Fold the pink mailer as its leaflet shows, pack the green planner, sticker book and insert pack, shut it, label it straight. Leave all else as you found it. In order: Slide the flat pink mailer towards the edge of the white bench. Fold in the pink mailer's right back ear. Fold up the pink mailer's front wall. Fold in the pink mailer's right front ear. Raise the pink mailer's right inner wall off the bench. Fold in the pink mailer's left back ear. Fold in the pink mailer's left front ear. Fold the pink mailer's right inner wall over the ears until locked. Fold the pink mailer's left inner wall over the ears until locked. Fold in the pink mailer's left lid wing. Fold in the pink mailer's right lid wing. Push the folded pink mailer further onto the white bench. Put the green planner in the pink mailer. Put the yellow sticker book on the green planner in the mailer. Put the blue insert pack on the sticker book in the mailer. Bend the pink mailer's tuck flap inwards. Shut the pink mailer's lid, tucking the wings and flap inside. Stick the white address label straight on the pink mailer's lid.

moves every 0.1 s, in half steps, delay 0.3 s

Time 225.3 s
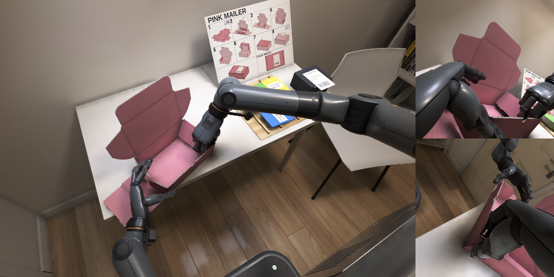C554 R499668365494599512434505425029t520519627i525565626m506565626r487540564e597609350 L463660330557525579569537438096t517514621i529395624m506390623r481388618e505643209

hold
hold
R502506504495502504500t501507499i500495499m500494498
R504504509489502509500t500499500i500499500m500499500
Ri500501500m500501500
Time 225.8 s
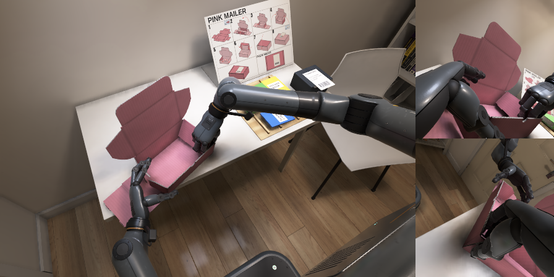C554 R499668365494599512434505425029t520519627i525565626m506565626r487540564e597609350 L463660330557525579569537438096t517518619i529391622m506388622r481388618e505643209

Rt500499500i500501500m500502500
R499502503t500498500i500502500m500503500 L499500503500500500500
Rt500497500i500502500m500503500
R500502500t499498498i501506498m500507498r500500501 L500502500
Rt498498498i501511498m500510498r500500502
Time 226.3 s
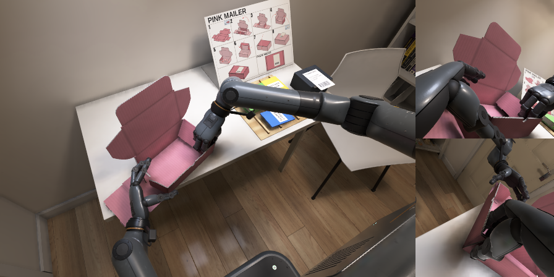C554 R499668365490599507434498425033t520517627i525568627m506567627r487540564e598610349 L463660330557525579569537438096t517518619i529391622m506388622r481388618e505643209

Rt498495498i502515497m500513499r500500502 L500502500
Rt498494498i502516497m500511499r500500502
Rt499496499i501512498m500506500
Rm500503500 Lr500502501
Ri500502500m500501500
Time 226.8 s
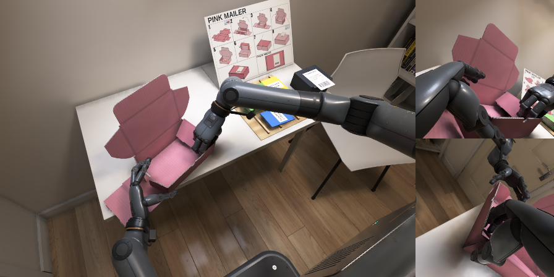C554 R499668365490599507434498425051t518513625i527581624m506580625r487540566e598610349 L463660330557525579569538438096t517518619i529391622m506388622r481388618e506643209

R500500500498500501500i500499501
R498498501492500508500i500497501
R498496501488498512500t499501500i500496501m500499500
R498494501486498513500i499495501
R498494501486498513500t500501500i500496501
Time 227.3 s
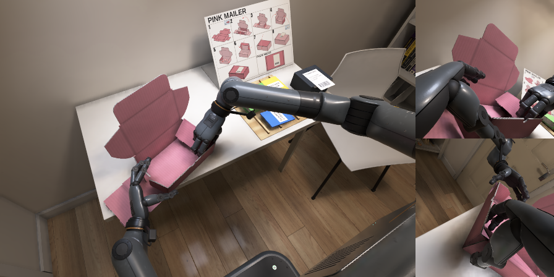C554 R499668365489599506434497425061t517510624i528590623m506585624r487540566e598610349 L463660330557525579569538438096t517518619i529391622m506388622r481388618e505643209

R494494502489498514500i500497501
R490494507489498516500i500497500m500499500
R489494509489498516500t500499500i500499500
R490496511491498515500t500505500i500499500m500498500
R489498509t500509499i500497500m500497499r500500497
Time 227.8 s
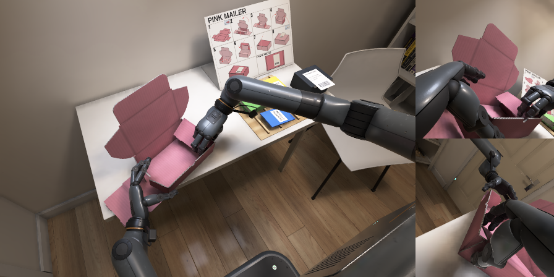C554 R497666365476597494436480425057t517510624i527584625m506584625r487540566e599612348 L463660330557525579569538438096t517518619i529391622m506388622r481388618e505643209

R489500509502500504500m500497499
R489498509504500505500t500507500i500496500m500497500r500500497
R489500509t500504500r500500497
R489502509503500503500t500502500r500500497
R490502507503500503500t500501500r500501498 Lr500502501
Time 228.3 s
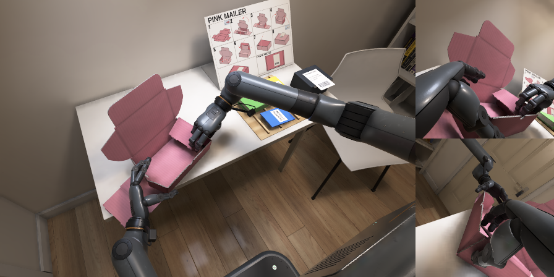C554 R494665368468594489440471426051t517514623i527583625m506581624r487540564e595613347 L463660330557525579569538438096t517518619i529391622m506388622r481388618e505643209

R493500505i500499500m500501500r500501500
Rt500501500r500500501
R500500500r500500502
Rt499500500r500499502
Rr500500502
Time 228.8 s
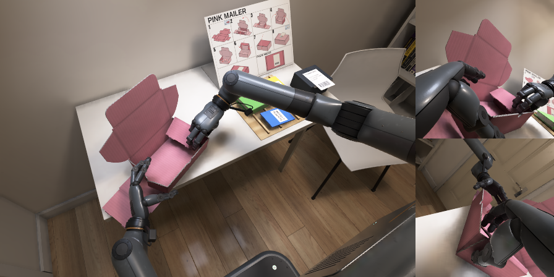C554 R492665370465593491440471425050t517513624i527581625m506580624r487541561e593612347 L463660330557525579569538438096t517518619i529391622m506388622r482388618e505643209

Rr500500502
R499500498t500501500
hold
Rr500500501
hold
hold
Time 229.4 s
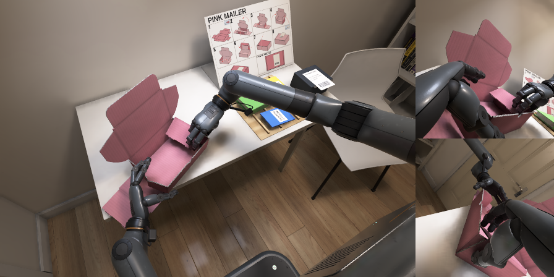C554 R492665370465593491440471425052t516512624i527581625m506580624r487541564e593612347 L463660330557525579569538438096t517518619i529391622m506388622r482388619e505643209

R503498501492498508500
R505496502485496515500
R506496504481494517500
R506496504481494517500 Lr500501500
R504496505481494517500
R504498505484496513500
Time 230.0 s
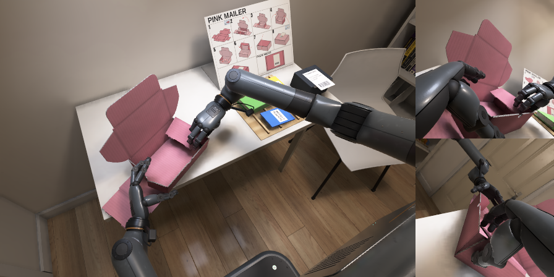C554 R493664370459590484444462426052t517512624i527581625m506580624r487541565e592613346 L463660330557525579569538438096t517518619i529391622m506388622r482388619e505643209

R503498501491496508500
hold
R497500499498500501500
hold
hold
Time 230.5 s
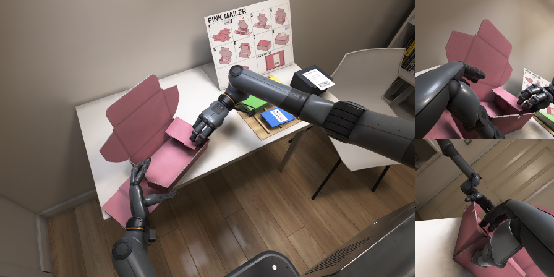C554 R494663370450582471453446430052t517512624i527581625m506580624r487541565e586611345 L463660330557525579569538438096t517518619i529391622m506388622r482388618e505643209

hold
Lt501497502i500498499
R500500500 Lt502488504
Lt502489504
hold
Li500497498
